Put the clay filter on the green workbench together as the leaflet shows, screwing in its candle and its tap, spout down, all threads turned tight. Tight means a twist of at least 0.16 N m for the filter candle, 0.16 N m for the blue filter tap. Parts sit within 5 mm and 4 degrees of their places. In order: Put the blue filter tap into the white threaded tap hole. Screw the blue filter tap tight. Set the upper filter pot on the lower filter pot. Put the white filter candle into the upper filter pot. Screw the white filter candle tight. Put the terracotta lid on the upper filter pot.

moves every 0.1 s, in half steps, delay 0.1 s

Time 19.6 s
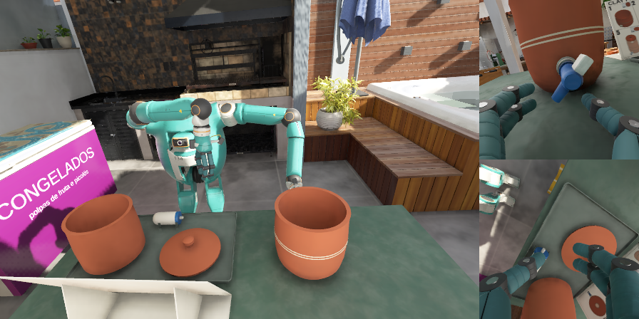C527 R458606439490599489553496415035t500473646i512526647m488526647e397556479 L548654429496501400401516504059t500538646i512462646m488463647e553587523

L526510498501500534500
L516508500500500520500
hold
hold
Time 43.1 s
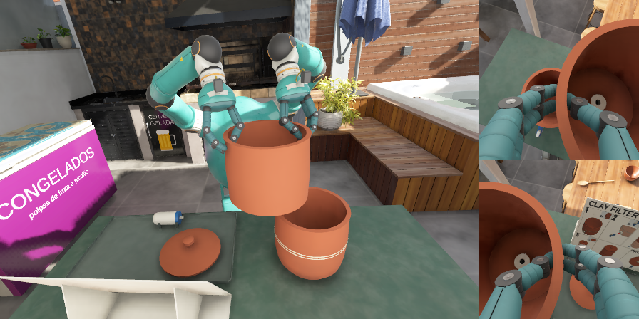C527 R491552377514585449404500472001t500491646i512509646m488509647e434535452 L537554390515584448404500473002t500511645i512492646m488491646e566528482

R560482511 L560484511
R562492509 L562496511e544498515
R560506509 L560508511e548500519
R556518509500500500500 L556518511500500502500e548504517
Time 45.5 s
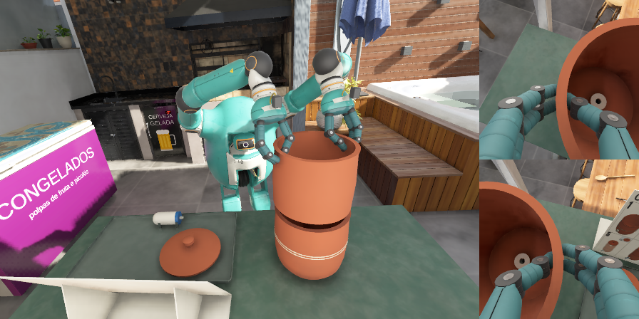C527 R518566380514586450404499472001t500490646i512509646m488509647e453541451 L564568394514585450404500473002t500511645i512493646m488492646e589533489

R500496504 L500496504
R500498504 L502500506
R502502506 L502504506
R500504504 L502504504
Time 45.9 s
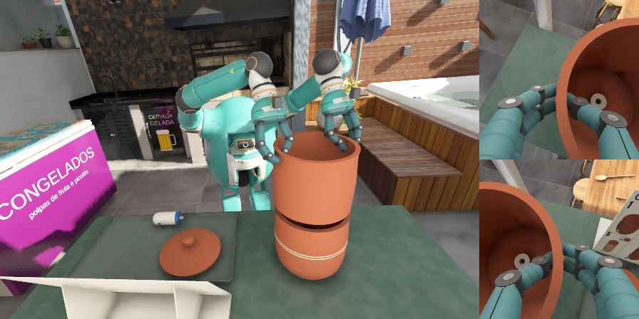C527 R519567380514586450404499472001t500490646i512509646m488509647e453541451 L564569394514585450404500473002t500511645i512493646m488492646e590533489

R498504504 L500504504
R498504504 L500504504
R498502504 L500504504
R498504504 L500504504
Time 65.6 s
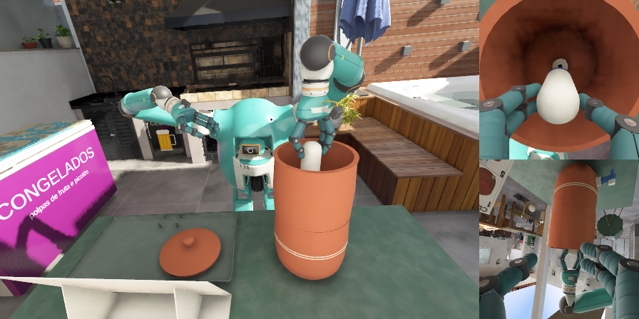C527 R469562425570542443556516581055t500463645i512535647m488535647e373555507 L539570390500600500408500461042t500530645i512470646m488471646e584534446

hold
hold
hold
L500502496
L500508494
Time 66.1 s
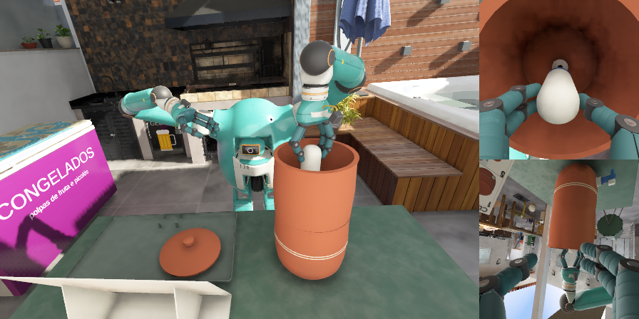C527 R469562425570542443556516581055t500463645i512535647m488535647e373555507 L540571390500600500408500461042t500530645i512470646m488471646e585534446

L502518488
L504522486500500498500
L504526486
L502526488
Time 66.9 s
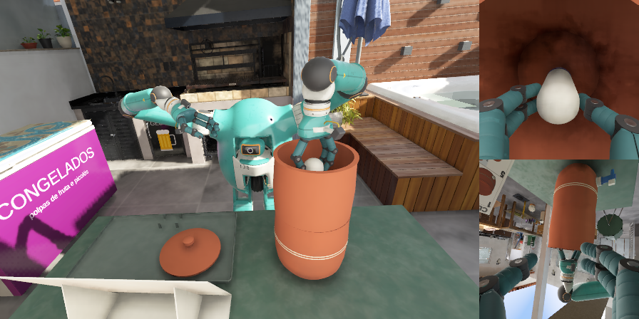C527 R469562425570542443556516581055t500463645i512535647m488535647e373555507 L540580386501600500408501461042t500530645i512470646m488471646e585538444

L498506500e502498504
L498504500e500496504
L500502500
hold
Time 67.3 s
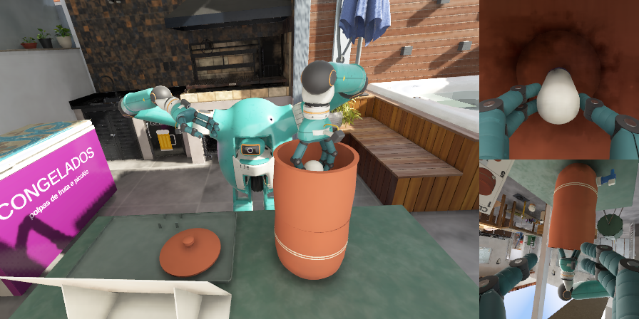C527 R469562425570542443556516581055t500463645i512535647m488535647e373554507 L540581386501600500408501461042t500530645i512470646m488471646e585537444

hold
L500502502498524500500
L502502502498552502500
L502502502500580502500
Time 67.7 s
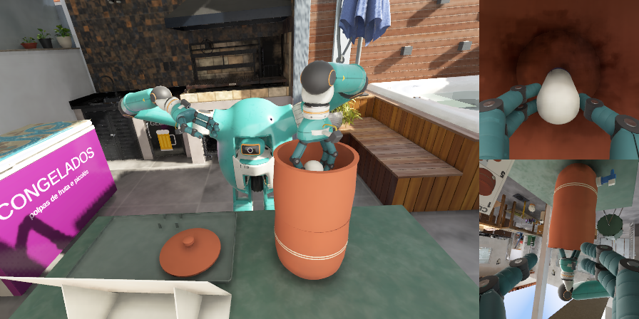C527 R469562425570542443556516581055t500463645i512535647m488535647e373554507 L540581386500600499402500479042t500530645i512470646m488471646e586538444

L502502502500602502500e508512494
L502502502500612502500
L502502502500614502500
L502502502500616502500e504514492
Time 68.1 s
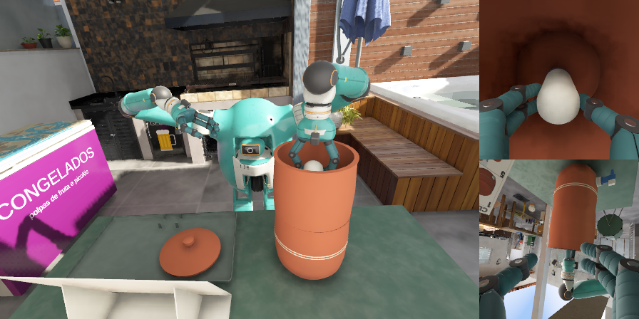C527 R469562425570542443556516581055t500463645i512535647m488535647e373555507 L540581386499600500416499555042t500530645i512470646m488471646e588541442

L502502502500616502500
L502502500502614502500
L502502500502614502500e498512494
L502502500502614502500
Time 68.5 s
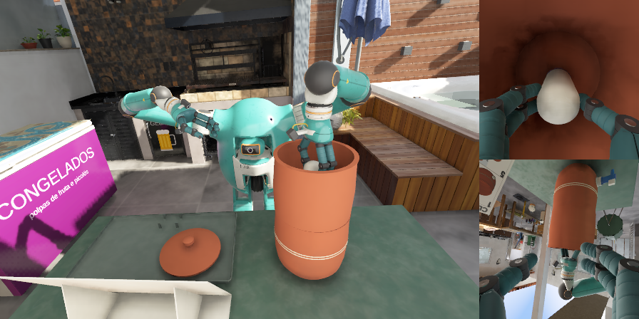C527 R469562425570542443556516581055t500463645i512535647m488535647e373554507 L541581386499600502487498599042t500530645i512470646m488471646e588544441

L502502500502614502500
L502502500502614502500
L502502500502614502500e494508494
L502502500502614502500
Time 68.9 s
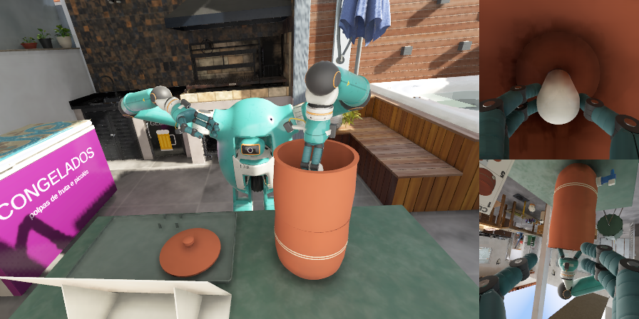C527 R469562425570542443556516581055t500463645i512535647m488535647e373555507 L541581386499600504566498575042t500530645i512470646m488471646e587546439

L502502500502614500500e492502498
L502502500500616500500e494494502
L500502500500616500500
L500502500500614500500e494498500
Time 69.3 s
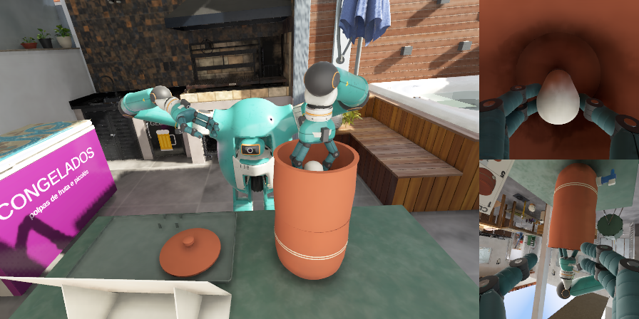C527 R469562425570542443556516581055t500463645i512535647m488535647e373554507 L541581386501600504600499499042t500530645i512470646m488471646e585547439

L500502500502614500500e494494502
L500502500500614500500
L500500500500614500500e500504498
L502500502500614502500
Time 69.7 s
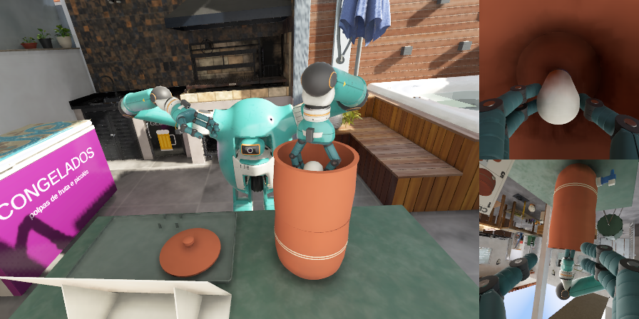C527 R469562425570542443556516581055t500463645i512535647m488535647e373555507 L540582385503600503565501424042t500530645i512470646m488471646e585546439

L500500502500616502500e504490506
L500498502500616502500
L500498502500610500500
L502496502500590500500e504502500
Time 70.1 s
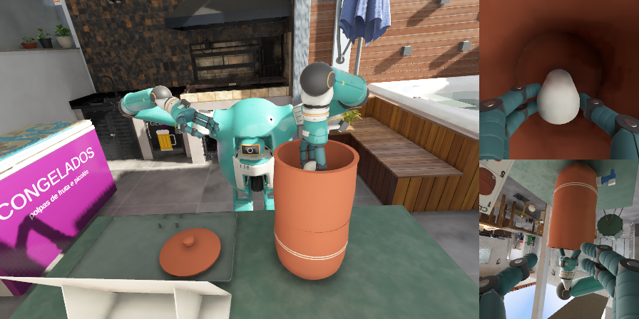C527 R469562425570542443556516581055t500463645i512535647m488535647e373555507 L540582386503600501486502401042t500530645i512470646m488471646e586547439

L502496502500566500500
L502496502500534502500
hold
L502496500500502500500
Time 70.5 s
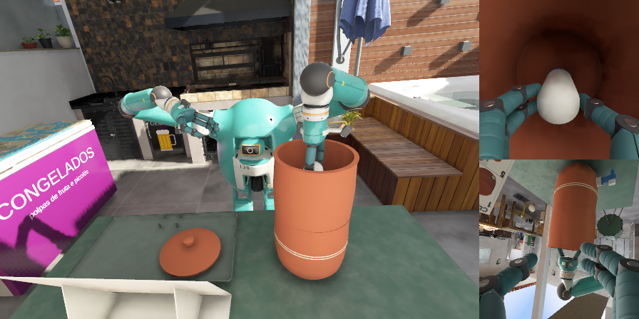C527 R469562425570542443556516581055t500463645i512535647m488535647e373555507 L540582386502600501457502410042t500530645i512470646m488471646e586547439

hold
hold
L500498500500500500500
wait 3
L502498502500504500500t500480494i500517495m500517495
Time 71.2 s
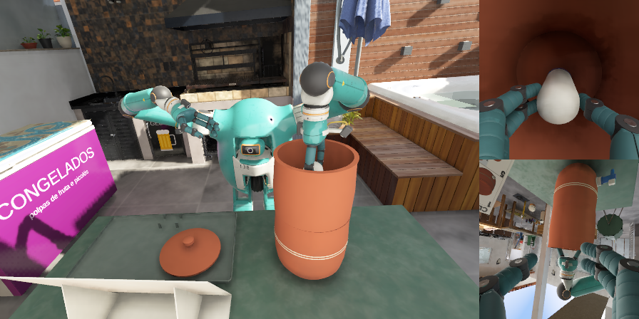C527 R469562425570542443556516581055t500463645i512535647m488535647e373555507 L540582386502600501456502410042t500530645i512470646m488471646e586547439

L502498502500502500500t500492498i500507498m500507498
L502498500500480500500t500501500i500499500m500499500
L502498500500454498500t500502500i500498500m500498500
L502498500500424498500t500502500i500497500m500497500
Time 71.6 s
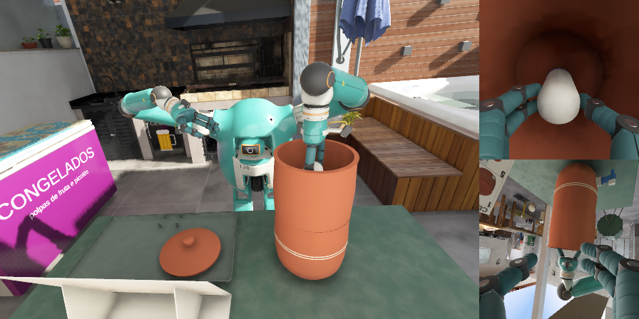C527 R469562425570542443556516581055t500463645i512535647m488535647e373555507 L540582386502600501464502407045t500532645i512469646m488470646e586547439

L500500500500400498500t500503500i500496500m500496500e494490504
L500502500500388498500m500497500
L502500500500386498500
L502502500500388498500m500499500e494488502
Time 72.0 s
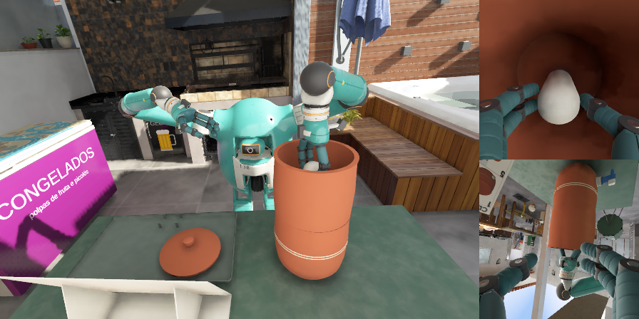C527 R469562425570542443556516581055t500463645i512535647m488535647e373554507 L541581386503600502537501407052t500535645i512466646m488466646e585545439

L502500498500388498500m500499500
L502498500500388498500
L502500500500386498500t500501500
L500500502500386498500e500488506
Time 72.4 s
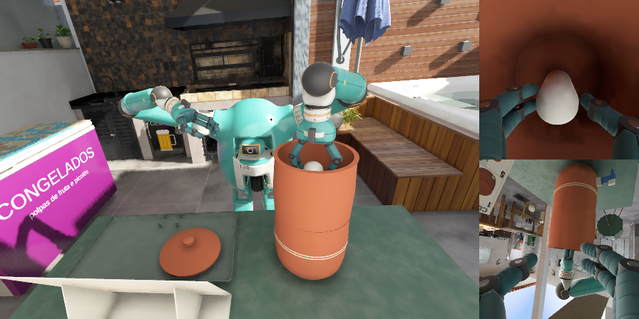C527 R469562425570542443556516581055t500463645i512535647m488535647e373555507 L541581386503600504594499466053t500535645i512465646m488466646e584544440

L500500502500388498500
L500498502500388498500
L500500500500388498500e502486510
L500500500500388498500
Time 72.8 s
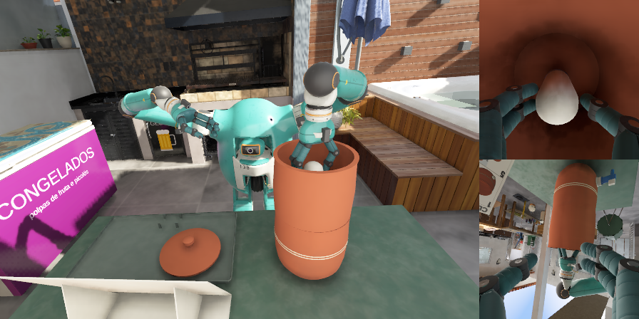C527 R469562425570542443556516581055t500463645i512535647m488535647e373555507 L541582386501600505588497548054t500536645i512465646m488465646e585541442

L500498502500388498500
L500500502500388498500e504486510
L500500502500388498500
L498500502500386498500
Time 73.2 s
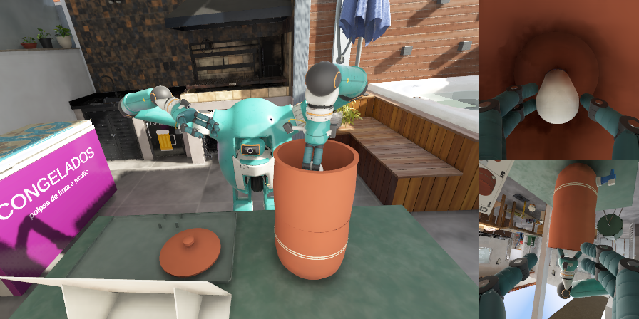C527 R469562425570542443556516581055t500463645i512535647m488535647e373555507 L541581386499600504523496597054t500536645i512465646m488465646e585538444

L498500500500386498500e500484512
L498498500500388498500
L498498500500392498500t500496500i500504500m500504500
L500502500500410498500t500495500i500505500m500505500e498486510
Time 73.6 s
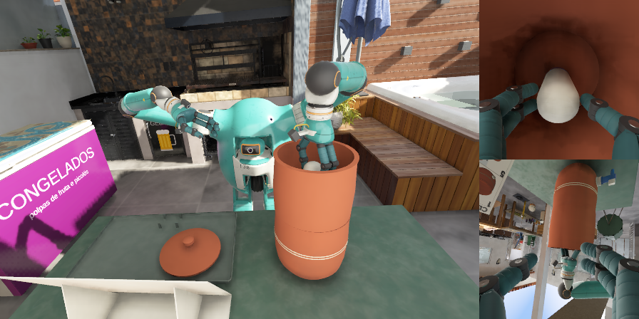C527 R469562425570542443556516581055t500463645i512535647m488535647e373554507 L540581386498600502443497582053t500536645i512465646m488465646e585535445

L500500500500436498500
L498500500500466500500t500495500i500499500m500505500
L500498500498492500500t500501500m500501500
L500500500500522500500t500496499i500504499m500503499
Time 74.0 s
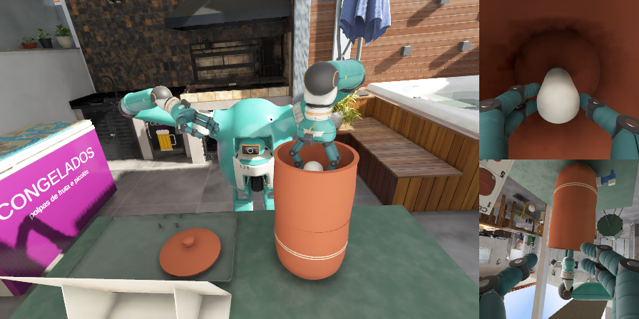C527 R469562425570542443556516581055t500463645i512535647m488535647e373555507 L540582386499600501415498553047t500532645i512468647m488469647e584533446

L500500500500550502500t500492498i500508499m500507499
L500500500500578502500t500487497i500511498m500509498e504510494
L502500500500600502500m500509498
L500500500500612502500i500510498m500509498
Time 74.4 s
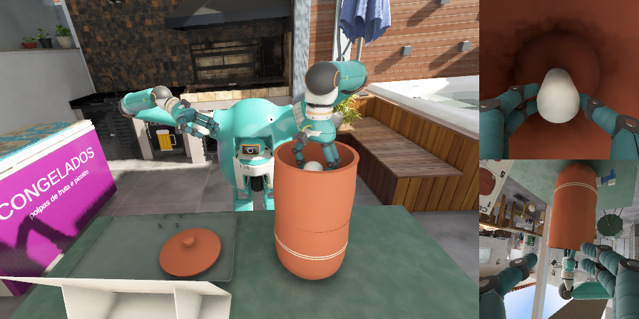C527 R469562425570542443556516581055t500463645i512535647m488535647e373555507 L541581386498600502446497584044t500531645i512469646m488470646e585536445

L500500500500614502500e498512490
L500500500500614502500
L500500500500614502500
L500500500500612502500e496512490
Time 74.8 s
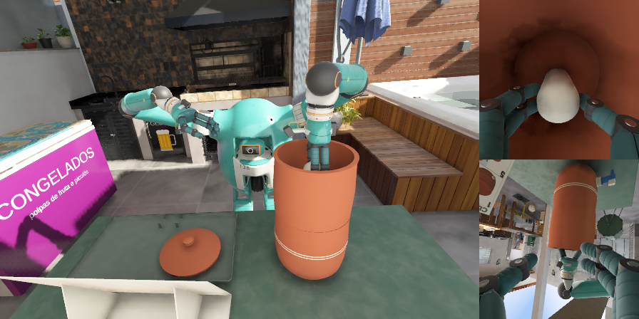C527 R469562425570542443556516581055t500463645i512535647m488535647e373555507 L541582386499600504528497596044t500530645i512469646m488471646e586539443

L500500500500612502500
L500500500500614502500
L500500502502614502500e494510492
L500500502500614502500
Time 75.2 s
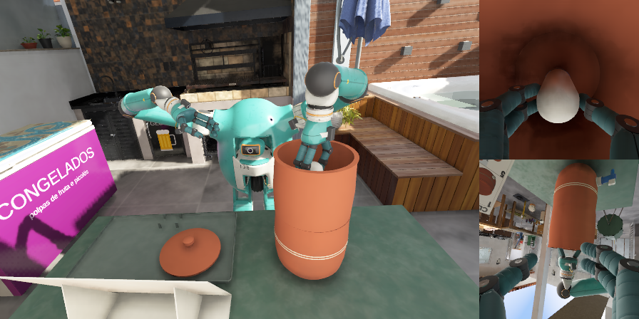C527 R469562425570542443556516581055t500463645i512535647m488535647e373555507 L541582386500600505590498543044t500530645i512469646m488471646e585542441

L500500502500612502500
L500500502500614502500
L500500502500614500500e498506496
L500500502500614500500
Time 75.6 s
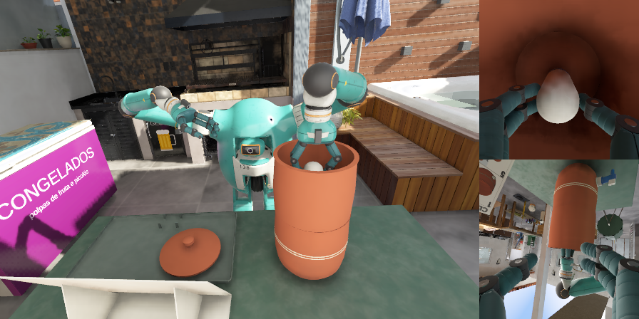C527 R469562425570542443556516581055t500463645i512535647m488535647e373555507 L541582385502600504592499461044t500530645i512469646m488470646e584544440

L500500502500612502500
L502500502502614502500e506508498
L502500502502614502500
L502500502500612502500
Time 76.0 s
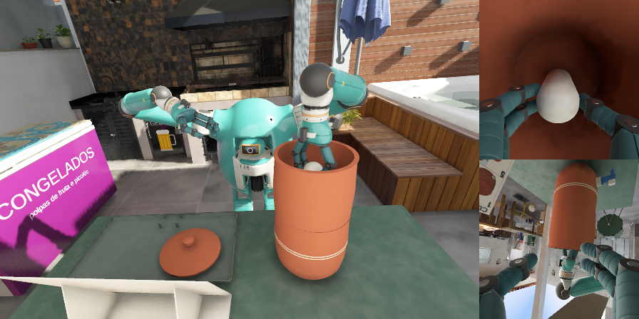C527 R469563425570542443556516581055t500463645i512535647m488535647e373555507 L540582385504600502531501405043t500530645i512469646m488470646e585546439

L502500502500610502500e510508500
L502500502502590502500
L504500502502564500500
L504500500500534500500
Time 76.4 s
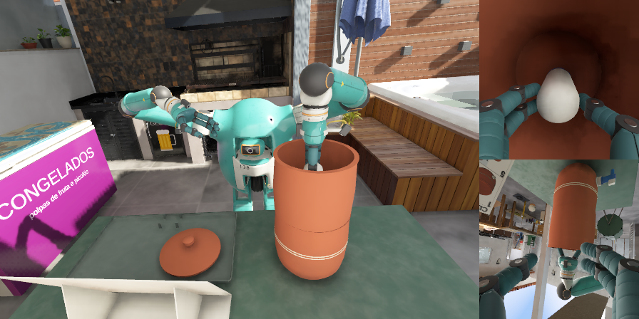C527 R469562425570542443556516581055t500463645i512535647m488535647e373555507 L540582386502600500461501408043t500530645i512469646m488471646e586548439

L504500500500512500500
hold
hold
L504500500502502500500t500491499i500508499m500507499
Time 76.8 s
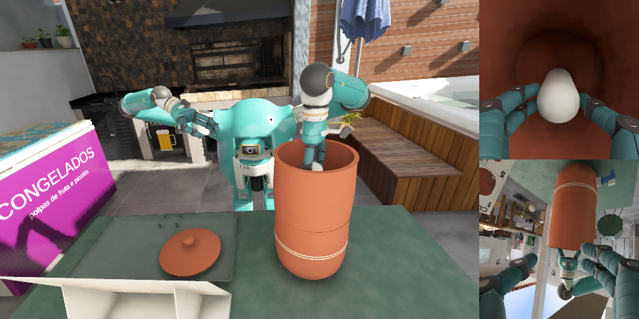C527 R469562425570542443556516581055t500463645i512535647m488535647e373555507 L540582386502600500451501413044t500530645i512469646m488471646e587548439

Lt500497500i500503500m500502500
L504500500500482498500t500501500i500499500m500499500
L502500498500452498500t500502500i500498500m500498500e496492504
L502500498502420498500t500503500i500496500m500496500
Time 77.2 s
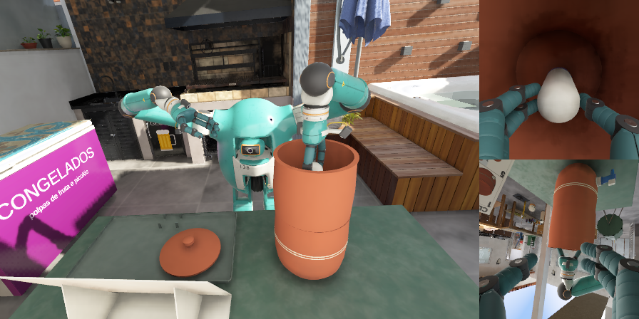C527 R469562425570542443556516581055t500463645i512535647m488535647e373555507 L540582386503600500458501409046t500532645i512468647m488470647e586547439

L502500498502396500500
L502502500500388500500i500498500e498488504
L502500500500386498500t500501500m500498500
L502498500500386498500t500501500
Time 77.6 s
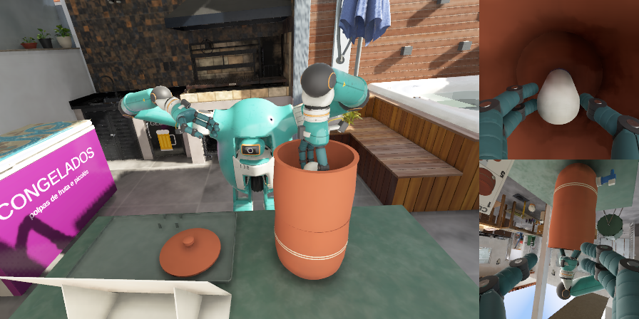C527 R469562425570542443556516581055t500463645i512535647m488535647e373555507 L541582386502600502532501405051t500535645i512465647m488467647e586545439

L502502500500386498500e498490504
L500500500500386500500t500501500
L500498500500388500500
L502500502500386500500e504490506
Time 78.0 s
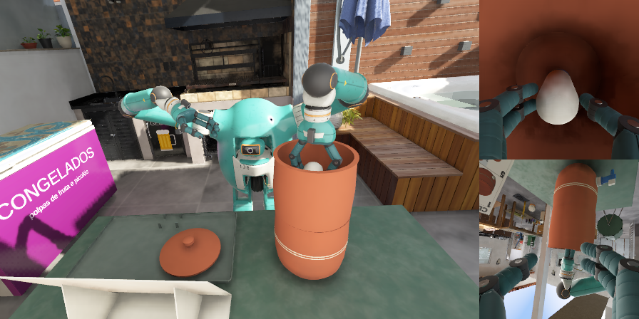C527 R469562425570542443556516581055t500463645i512535647m488535647e373555507 L541582386501600503592500462053t500535645i512465647m488466647e585544440

L502500502500386498500
L500498502500386500500e502484508
L500502500502386500500
L500500502500386500500
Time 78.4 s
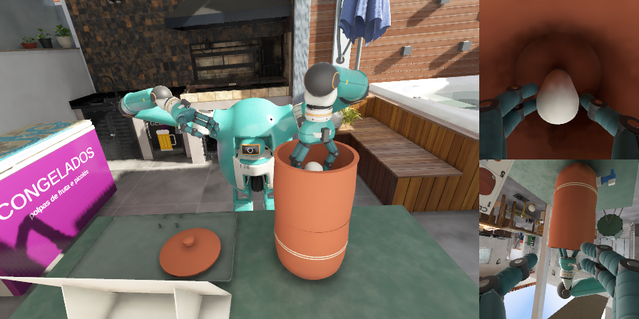C527 R469563425570542443556516581055t500463645i512535647m488535647e373555507 L541582386499600503589499545053t500536645i512465647m488465647e586541442

L500498502500386500500e504484510
L500498502500386500500
L498500502500386498500
L498502500502386498500e496484510
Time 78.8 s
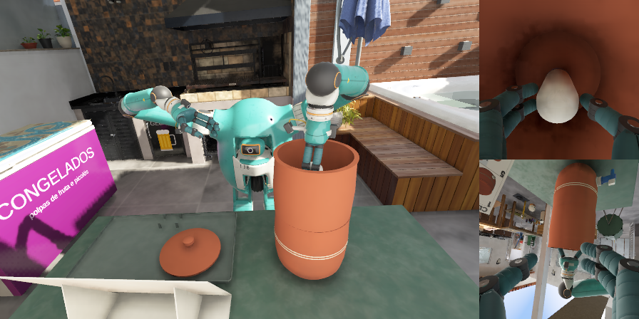C527 R469562425570542443556516581055t500463645i512535647m488535647e373555507 L541582386498600502525499597053t500536645i512465647m488465647e587538444

L498500500500386500500
L498498500500386500500
L500498502500392500500t500496500i500504500m500504500e494482508
L500500500500410500500t500495500i500505500m500505500
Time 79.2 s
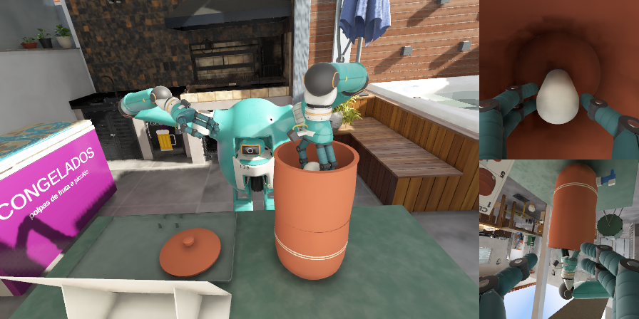C527 R469562425570542443556516581055t500463645i512535647m488535647e373555507 L540582386498600500444499583053t500536645i512465647m488466647e586534446

L498500500500436500500t500495500i500505500m500505500
L498502500500464500500t500495500i500501500m500505500
L500500500500492500500t500498499i500502499m500502499
L500500500500522500500t500493499i500506499m500506499
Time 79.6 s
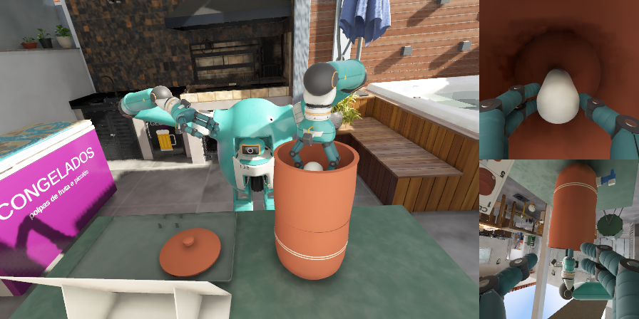C527 R469562425570542443556516581055t500463645i512535647m488535647e373555507 L540582386499600499416500554046t500531646i512468647m488469647e585533447

L500500500500548500500t500489497i500510498m500509498
L502500500500578500500t500488497i500510498e504508496
L502500500500602500500t500488497i500511498m500511498
L502500500500612500500m500510498
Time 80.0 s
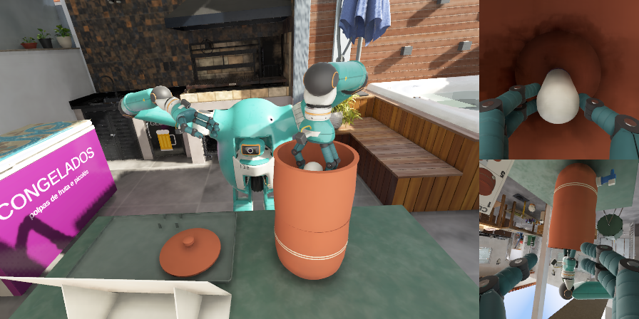C527 R469562425570542443556516581055t500463645i512535647m488535647e373555507 L541582386499600500447499585044t500530645i512469646m488470646e586536445

L502500500500614502500e504514492
L502500500500612502500
L502500500500612500500
L500500500500614500500e498514492
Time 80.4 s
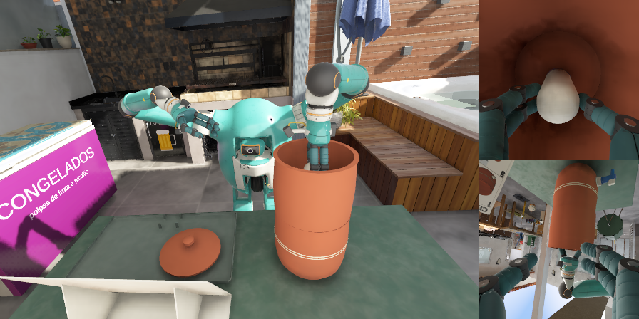C527 R469562425570542443556516581055t500463645i512535647m488535647e373555507 L541582386498600502528499596044t500530645i512469646m488470646e587539443

L500500500500614502500
L500500500500614502500
L500500500500614500500e496512494
L500500500500614500500
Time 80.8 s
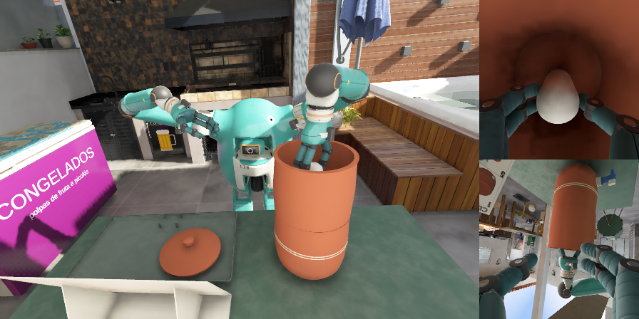C527 R469562425570542443556516581055t500463645i512535647m488535647e373555507 L541582386499600504591499542044t500530645i512469647m488470646e586542441

L500500500500612502500
L500500500500614502500e498508496
L500500500498614500500
L500500500498614500500
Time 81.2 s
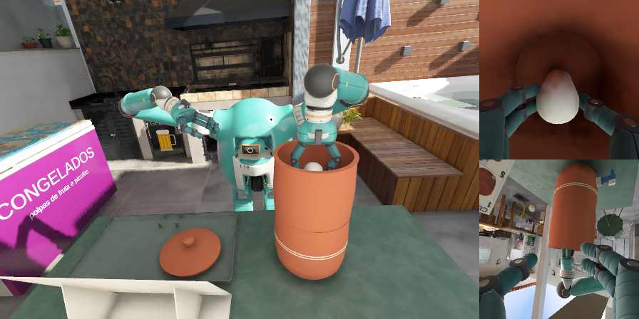C527 R469562425570542443556516581055t500463645i512535647m488535647e373554507 L541582385501600504591500459044t500530645i512469647m488470647e585544440

L500500500500612502500e500508494
L500500502500612502500
L500500502500614500500
L500500502500614500500e502506498
